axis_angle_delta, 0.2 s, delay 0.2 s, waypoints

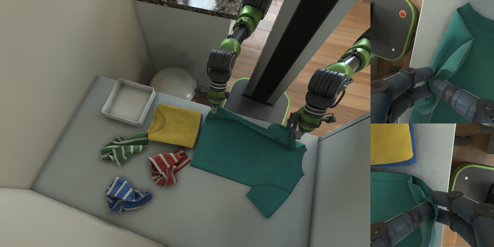R 446 -223 66, -4 -1 -100, -96 -26 4, 0, tips 0 -5 141, 12 6 144, -12 7 143. L 428 91 100, -6 -1 -100, 96 27 -6, 0, tips 0 6 141, 12 -8 144, -12 -7 144. Base. Camera 829 -139 831, -32 -20 -93, -43 90 -5

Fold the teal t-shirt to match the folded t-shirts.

right position: -2.2 -0.2 -0.7; rotation: 0.19 -0.98 0.00 2.5; gripper: 0.1; thumb: 0.0 1.8 -1.0; index: 0.0 -1.6 -0.8; middle: 0.0 -1.5 -0.7
left position: -4.4 -0.4 -0.9; rotation: 0.20 -0.77 0.60 7.6; thumb: 0.0 -2.0 -1.2; index: 0.0 1.7 -0.9; middle: 0.0 1.6 -0.8
